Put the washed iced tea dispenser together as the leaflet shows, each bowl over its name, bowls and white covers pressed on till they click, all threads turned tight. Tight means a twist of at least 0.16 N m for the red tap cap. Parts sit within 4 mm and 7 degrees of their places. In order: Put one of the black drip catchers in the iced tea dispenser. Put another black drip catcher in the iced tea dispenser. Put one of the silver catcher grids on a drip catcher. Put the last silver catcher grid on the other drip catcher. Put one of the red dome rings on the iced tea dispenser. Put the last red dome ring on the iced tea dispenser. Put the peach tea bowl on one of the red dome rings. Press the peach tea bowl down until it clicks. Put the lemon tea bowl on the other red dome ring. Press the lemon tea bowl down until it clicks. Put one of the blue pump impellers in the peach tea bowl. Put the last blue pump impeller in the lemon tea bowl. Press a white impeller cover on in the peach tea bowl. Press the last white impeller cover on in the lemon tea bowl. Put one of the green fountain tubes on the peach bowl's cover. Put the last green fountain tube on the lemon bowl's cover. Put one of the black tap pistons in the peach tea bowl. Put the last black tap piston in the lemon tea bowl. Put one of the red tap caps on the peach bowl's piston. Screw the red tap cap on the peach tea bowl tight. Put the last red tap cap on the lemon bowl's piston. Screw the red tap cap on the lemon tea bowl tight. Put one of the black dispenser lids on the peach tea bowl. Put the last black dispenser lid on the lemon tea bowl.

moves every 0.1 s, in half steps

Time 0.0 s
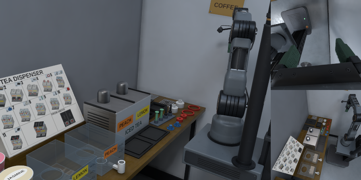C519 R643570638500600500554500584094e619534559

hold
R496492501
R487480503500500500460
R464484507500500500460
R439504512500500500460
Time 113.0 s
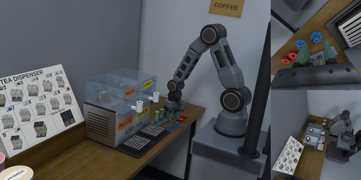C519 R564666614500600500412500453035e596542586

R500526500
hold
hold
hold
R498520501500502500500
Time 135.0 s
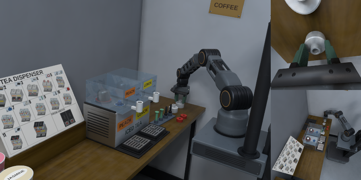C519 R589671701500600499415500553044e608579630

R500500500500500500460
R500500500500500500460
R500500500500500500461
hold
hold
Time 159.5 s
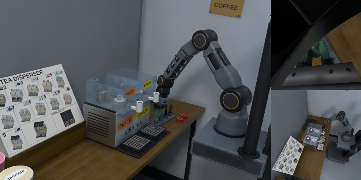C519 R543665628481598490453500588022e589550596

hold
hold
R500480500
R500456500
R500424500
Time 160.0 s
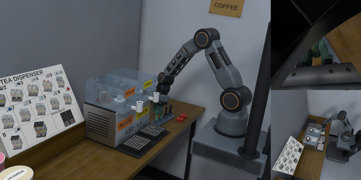C519 R543659628481598491453500588022e591548594

R500400500
R500382500
R500374500
R498372501
R500374500
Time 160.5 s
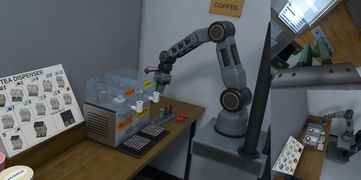C519 R543627628481598491453499589022e604538582

R500374497499500498500
R499374490
R499376477
R499384462
R503404438
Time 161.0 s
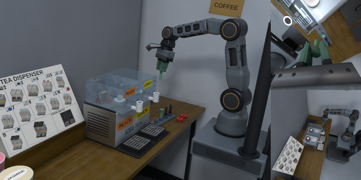C519 R543598623482598491454499589022e614534572

R500426416
R492448397
R477462389
R451468395
R426468408
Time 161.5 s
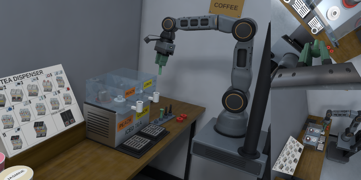C519 R537583595482598491454499589022e622532562

R403468425
R390470438
R384470449
R381476454
R383492457
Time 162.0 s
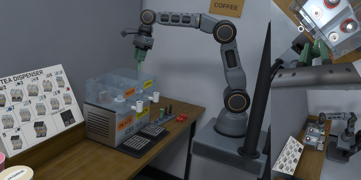C519 R512575582482598491454500589022e602536566

R388516460
R406548466
R428574474
R455594483
R475600492
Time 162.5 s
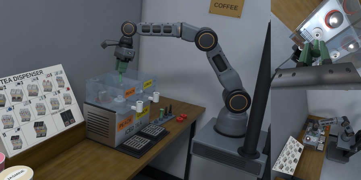C519 R490591574482598491454500589022e583545567

R490586498
R497558500
R500530500
hold
hold
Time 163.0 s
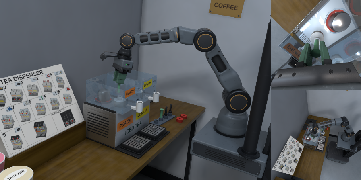C519 R489602574482598490454500589022e581546567

hold
R507512502
R511524504498500501500
R509526505
R504522505
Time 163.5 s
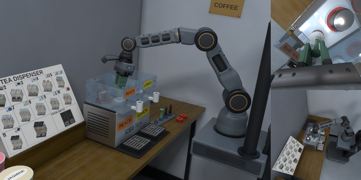C519 R491606574481598490453500589022e582545567

R501522502
R500522500
R500520500
R500516500
hold
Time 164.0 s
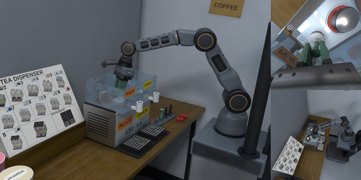C519 R491611574481598490454500589022e582546567

hold
hold
R500500500500500500511
hold
hold
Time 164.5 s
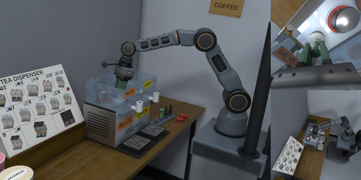C519 R491611574481598490454500589023e582546567

hold
hold
hold
R500490500
R500472500
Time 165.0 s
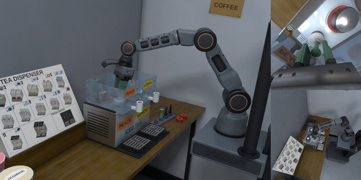C519 R491610574481598490454500589033e582546567

R500444500500500500508
R500414500
R501390502
R505378506502502499500
R513386515
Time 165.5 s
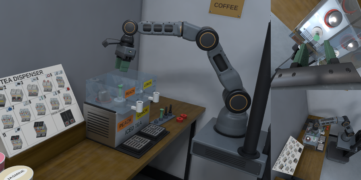C519 R492584575481598491454500589041e584544567

R526406528500504497500
R543436545502506496500
R558468563502506496500
R570498574502506496500
R577524582502508493500
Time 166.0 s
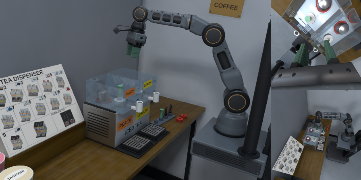C519 R506574590484598493459500591041e592540570

R581542584504508492500
R582550585504508492500
R582550585504510492500
R581550584504510492500
R579552582504510492500
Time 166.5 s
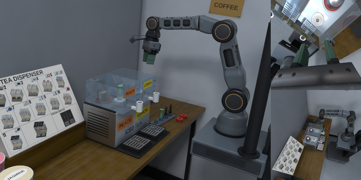C519 R527587612490599496467500594041e604536572

R579552582504510492500
R577558582504510492500
R573568577504508492500
R565582568502508493500
R555596556502508493500
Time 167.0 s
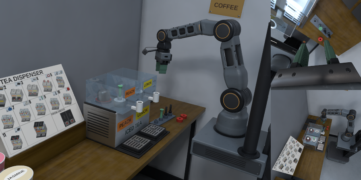C519 R546605632496600499475501597041e608535576

R542608543502508493500
R529616531503506495500
R515622518
R506624508502502499500
R501620502
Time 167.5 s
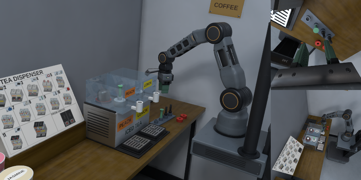C519 R551633638500600500478500598041e601540586

R500612500
R499594498
R499568498
R499538498
R500516500
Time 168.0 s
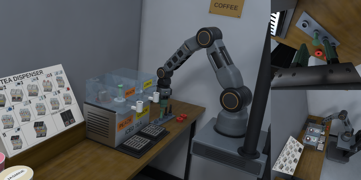C519 R551655638500600500479500598041e594547594

hold
R500500500
hold
R500508500
R500522500500498500500
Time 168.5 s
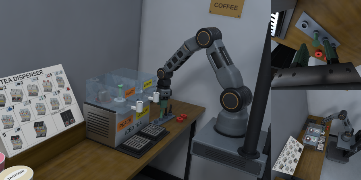C519 R551656638500600500479500598041e593547594

R500536500
R500544500
R502542499
R500532500
R500518500
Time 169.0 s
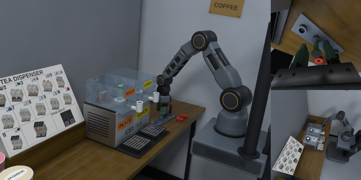C519 R551666638500600500478500597041e589552598

hold
hold
R500500500500500500460
R500500500500500500460
R500500500500500500460
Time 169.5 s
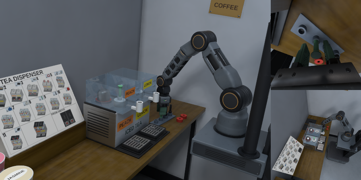C519 R551667638500600500478500597033e589552598

R500500500500500500462
hold
hold
hold
hold
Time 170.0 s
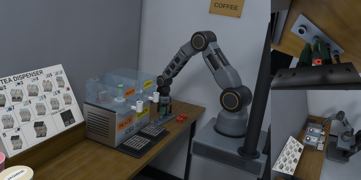C519 R551666638500600500478500597022e589552598

hold
hold
R500482500
R500460500
R500428500
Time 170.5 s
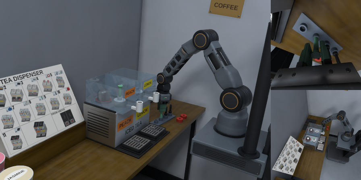C519 R551661638500600500478500597022e591550597

R500404500
R500386500
R500380500
R498378501
R496378498
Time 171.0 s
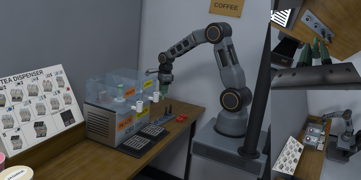C519 R551633638499600500478499597022e601540586

R489380493
R481382487
R469384479
R461388472
R450396466
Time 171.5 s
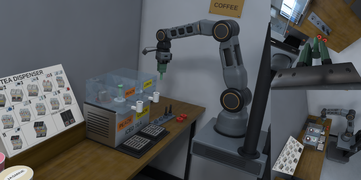C519 R544600632500600500478500598022e607536578

R441400461
R433408454
R429414450
R425418448
R424422446
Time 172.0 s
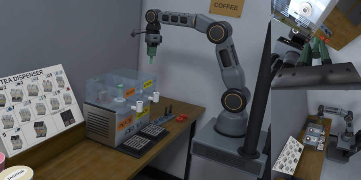C519 R527576620500600500478500597022e600538577

R428444448
R432470453
R445510463
R457546471
R475582482
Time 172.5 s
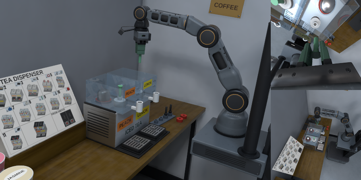C519 R513576609500600500478500598022e589543577

R485604492
R495610497500500500500
R499600498
R500576500
R500552500
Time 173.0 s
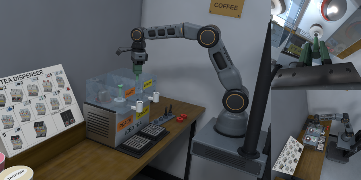C519 R511601609500600500478500598022e589543576

R501526502
hold
hold
hold
R506512500
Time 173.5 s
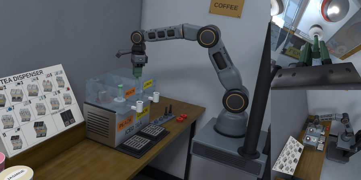C519 R512603609500600500478500598022e589543576

R511524501498500501500
R508526501
R503522500
R500522500
R502522499
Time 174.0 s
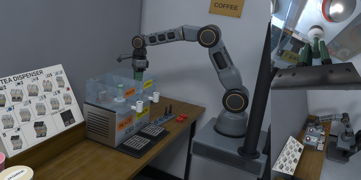C519 R513609609499600500478500598022e589543576

R502520499
R500516500
R500510500
hold
hold
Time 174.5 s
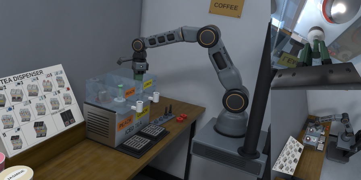C519 R513612609499600500478500598022e589543577

R500500500500500500512
hold
hold
hold
hold
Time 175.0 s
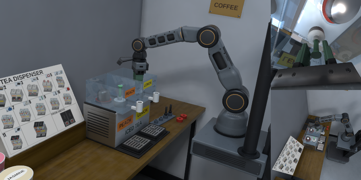C519 R513612609499600500478500597034e589543577

hold
R500490500
R500472500
R500444500500500500497
R500412500
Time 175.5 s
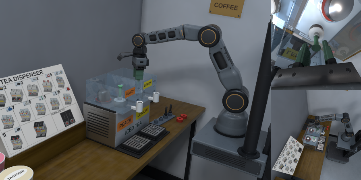C519 R513604609499600500478500597034e590542576

R504394505500502500500
R512392511500508500500
R526414522500512500500
R540446532500514500500
R553486544499518498500
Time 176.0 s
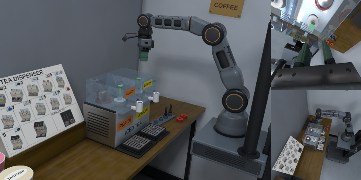C519 R520582614499600500487500599031e594540576

R565524555499522498500
R574554560502526499500
R578570562502530499500
R575578562500534500500
R575580562500534500500
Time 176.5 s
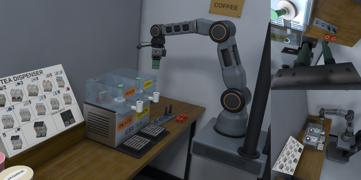C519 R539599630499600499513501599031e603537578

R573580559502534499500
R570584556502534499500
R562594552500534497500
R554602546500532500500
R544610536500528500500
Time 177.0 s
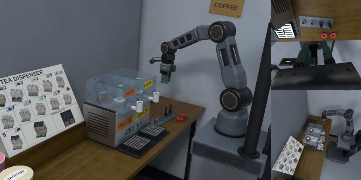C519 R555623644499600500542501591031e605538584

R535616526502524499500
R523616518502520499500
R512610511500512500500
R507592505500506500500
R501566502
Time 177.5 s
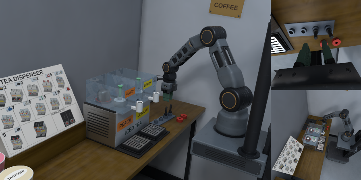C519 R560651648500600499554500584031e599546596

R499538498
R499516498
hold
hold
hold
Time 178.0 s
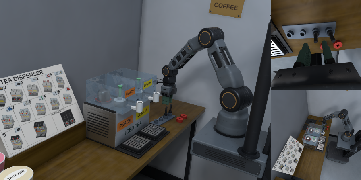C519 R560654648500600500554500584031e597548598

hold
R500514500
R500528500
R500540500
R500540500501500502500
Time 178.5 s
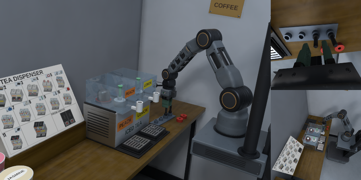C519 R560659648500600500553500584031e595550600

R500534500
R500522500
R500510500
hold
R500500500
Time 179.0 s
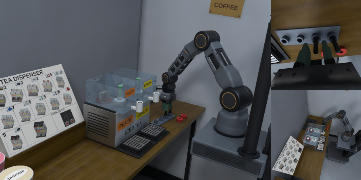C519 R560665648500600500553500584031e594552602

R500500500500500500469
hold
hold
hold
hold
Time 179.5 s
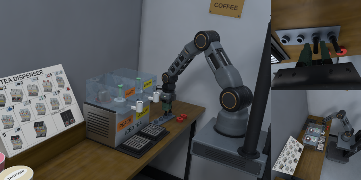C519 R560665648500600500553500584020e594552602

hold
hold
hold
hold
hold
